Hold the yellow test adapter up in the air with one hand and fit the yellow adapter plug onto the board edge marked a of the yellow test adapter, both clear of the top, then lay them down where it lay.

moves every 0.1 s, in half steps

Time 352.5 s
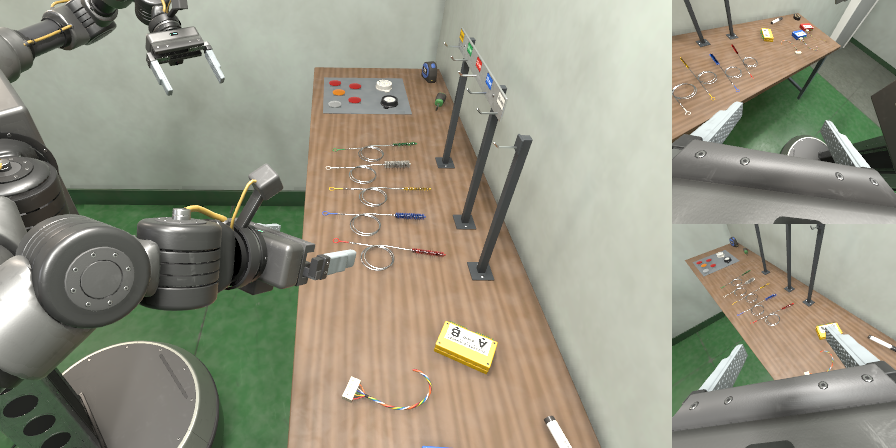C542 R494604355552555566583487446110e415583268 L428609481549557434422495438110e346598553

hold
Re492484501
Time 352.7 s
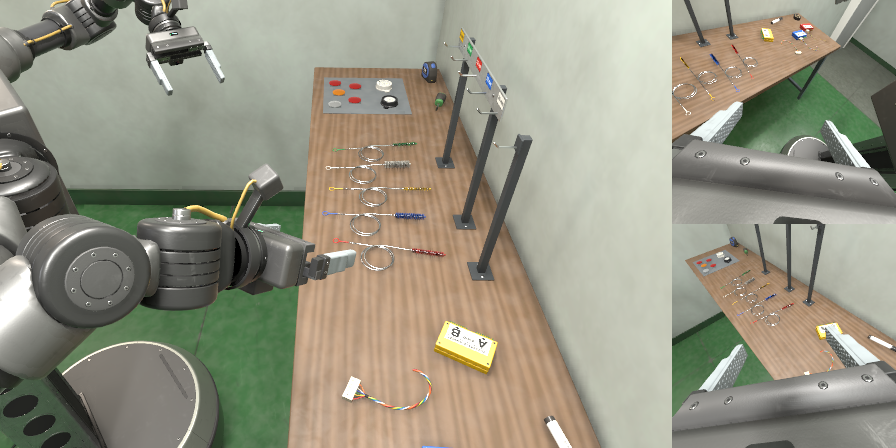C542 R494604356552555566583487446110e415583268 L428609481549557434422495438110e346598553

Re480458503
Re470434507
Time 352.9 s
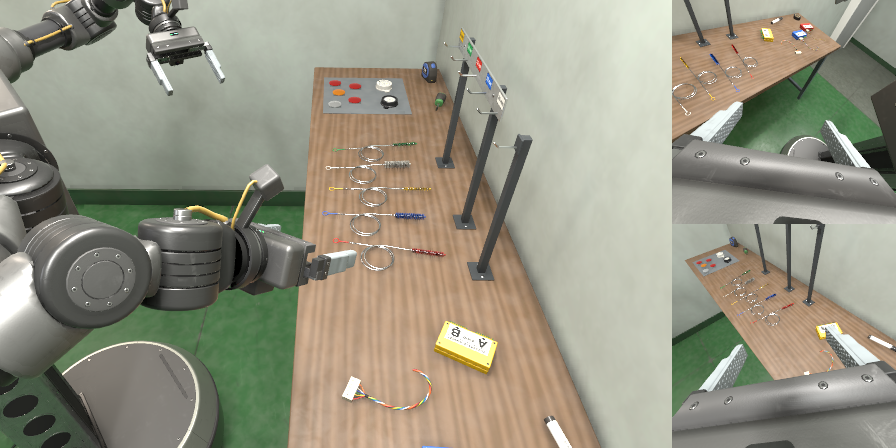C542 R495605355552555566583487446110e413580268 L429609481549557434422495438110e346598553

Re472428510
Re473428514
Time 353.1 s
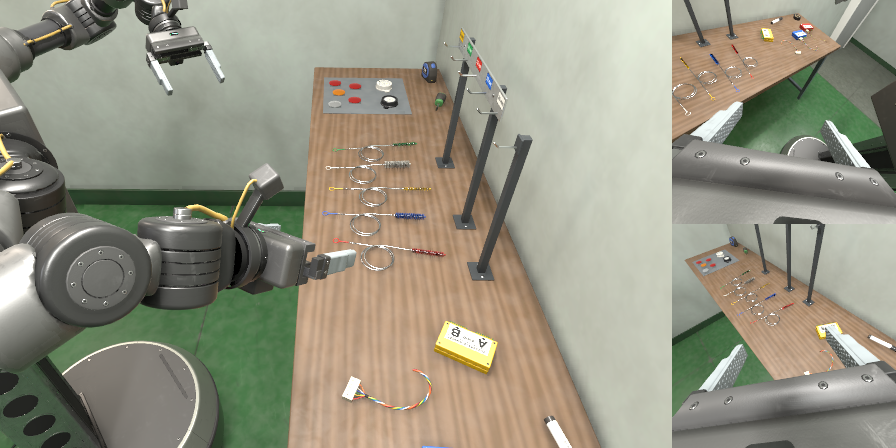C542 R494604356552555566583487446110e410573269 L428609481549557434422495438110e346598553

Re477428517
Re480428522
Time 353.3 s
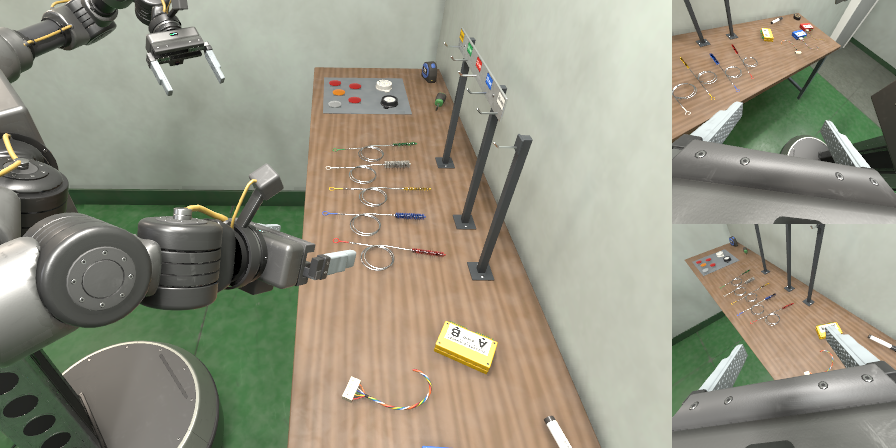C542 R494604356552555566583487446110e408565271 L428609481549557434422495438110e346598553

Re484426525
Re488426530
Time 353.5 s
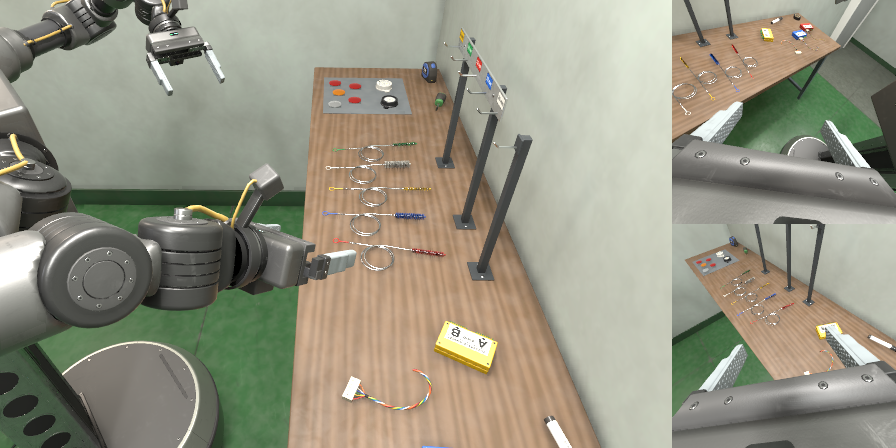C542 R494604355552555566583486446110e407558274 L428609481549557434422495438110e346598553

Re492426535
Re497428537
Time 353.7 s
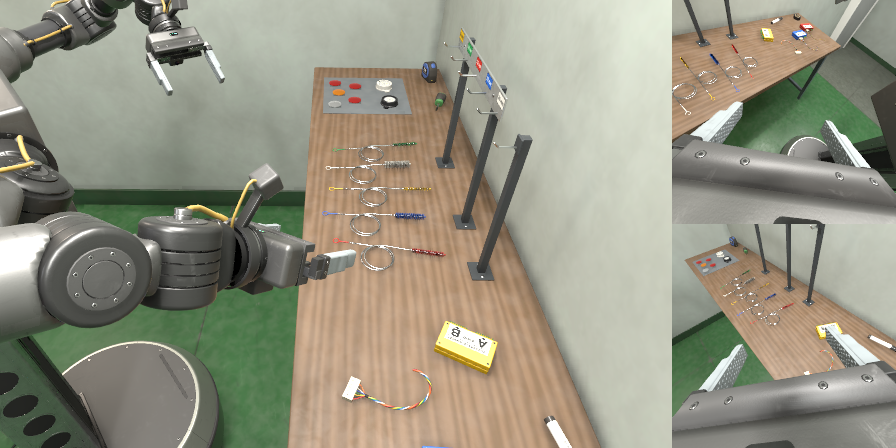C542 R494604356552555566583486446110e406550277 L428609481549557434422495438110e346598553

R502502499500502500460e502436535
R517514494501510502460e515470518
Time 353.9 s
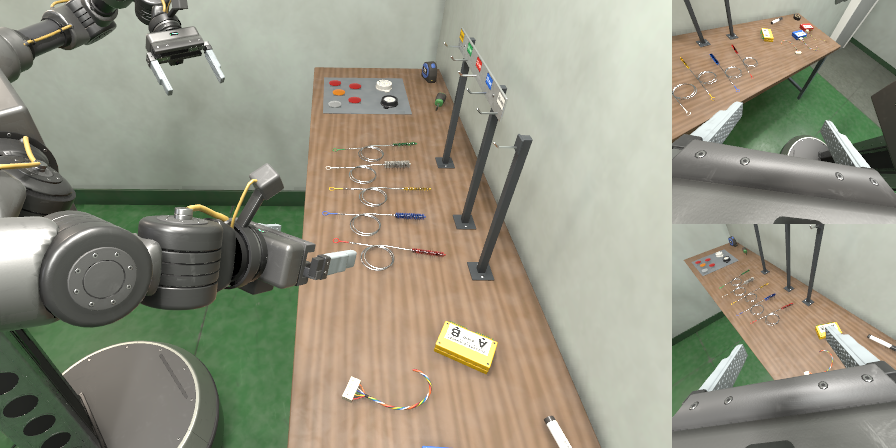C542 R495605355552555565583486445105e406544281 L428609481549557434422495438110e346598553

R536530487501520504460
R554546478503530507462
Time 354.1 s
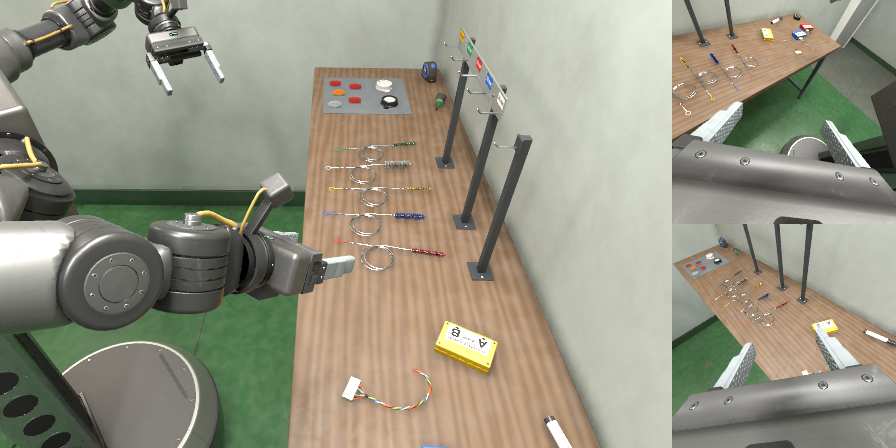C542 R499608354556556561578488439076e409543281 L428609481549557434422495438110e346598553

R565556474501536508500
R567560473502540510500
